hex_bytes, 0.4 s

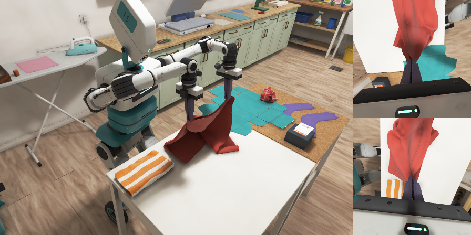R 86 690 954, 9 99 -9, 70 -13 -70, 3. L 302 690 1159, 9 99 -9, -70 12 70, 3. Base. Camera 1099, 2 59 81, 100 -3 0

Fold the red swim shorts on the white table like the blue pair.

79686B51E725813801FA98617A55198D87FF80DFA4800800800
